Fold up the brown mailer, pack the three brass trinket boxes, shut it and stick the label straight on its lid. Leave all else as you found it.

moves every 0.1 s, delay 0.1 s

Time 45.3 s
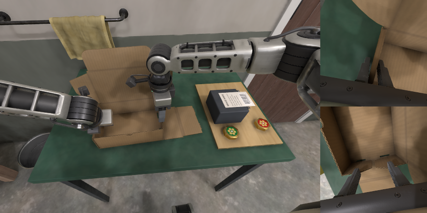C549 R500605332499600502482498598064e570538315 L443616326480589541597512520015e398527284 E492550

L494504502502501497493
L495502502502501496500
L496501502501501497500
L496500502501500499497
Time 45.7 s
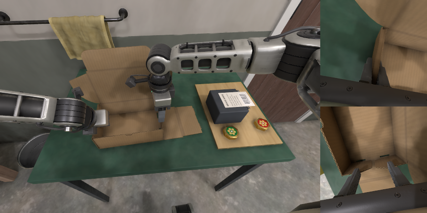C550 R500605331499600502482498598064e570538315 L444616326493589544599500515009e392528278 E492550

hold
hold
L498505502
L500510502501500500504
L500514502
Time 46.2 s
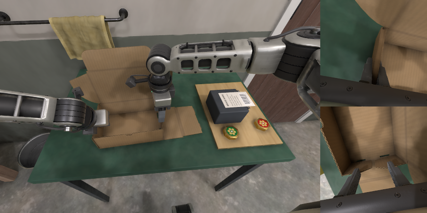C549 R500605331499600502482498598064e570539315 L444616326493589544599500515008e392528278 E492550

L500517503
L499511502
L499513502
L499514502500500500497
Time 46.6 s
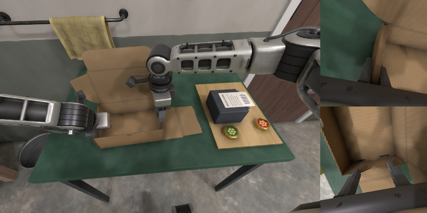C549 R500605332499600502482498598064e570539315 L444620327493589545599500515012e393531279 E492550

hold
L499512502
hold
L499512502501500500497
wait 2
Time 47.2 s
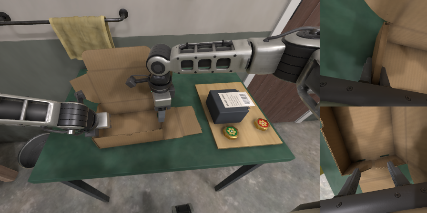C549 R500605332499600502482498598064e570539315 L444620327493589544599500516009e392531279 E492550

hold
L500514502
L500516502
hold
L500517502
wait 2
L500519502
L500520502
L500521502
hold
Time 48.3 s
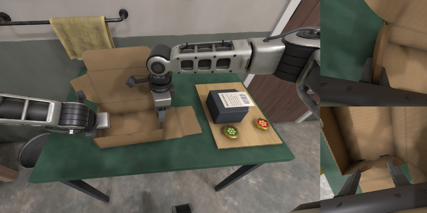C549 R500605332499600502482498598064e570539316 L444620327493589544599500516009e393531280 E492550

hold
L500522502
Le501516500
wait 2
L500522502501501500504
hold
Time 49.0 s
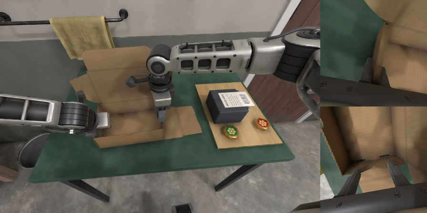C549 R500605332499600502482498598064e570539316 L444620327493589544599500516009e392532280 E492550

hold
hold
hold
R503502499 L500514502501500500495
